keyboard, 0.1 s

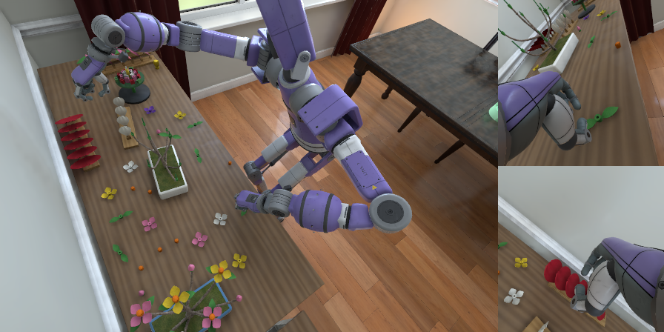R -448 629 661, -4 100 -3, -76 -5 -65, 9, tips 17 30 106, 17 65 108, 6 43 74, -10 40 66. L 83 883 405, -4 100 2, 88 5 -48, 9, tips 18 -30 106, 18 -64 107, 6 -43 74, -10 -40 66. Base. Camera 923, 9 83 56, 99 -11 0

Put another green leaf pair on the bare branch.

R> x1 L> f1 s1
